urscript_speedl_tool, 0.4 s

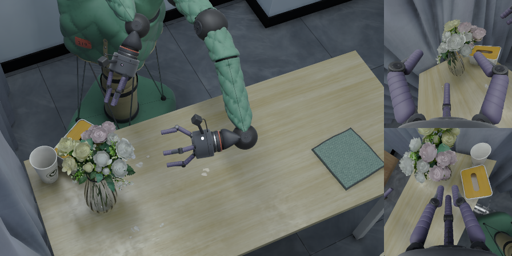R -167 1382 987, -30 63 -71, -95 -12 29, 20. L -2 1381 812, -98 14 -15, -17 -14 98, 102. Camera 1681, 5 84 54, 100 -6 0

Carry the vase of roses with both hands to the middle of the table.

speedl(in_tool([0.017, -0.057, 0.017, -0.30, 0.33, 0.30]), a=5) # right
rq_move(206) # right
speedl(in_tool([0.010, -0.053, 0.073, -0.11, -0.01, -0.02]), a=5) # left
rq_move(0) # left
